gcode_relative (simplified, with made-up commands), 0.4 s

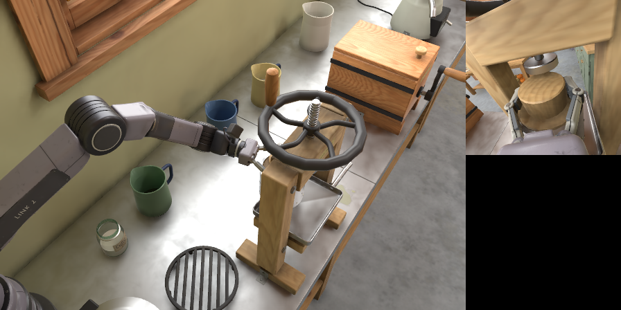R 584 -323 282, 25 -97 -7, -97 -25 -1, 64. Camera 46 -582 1005, 52 39 -76, 59 -81 -2

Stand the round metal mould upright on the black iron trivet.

G91 G1 X-40.3 Y62.6 Z0.0 A0.2 B0.3 C-6.1 S54.2
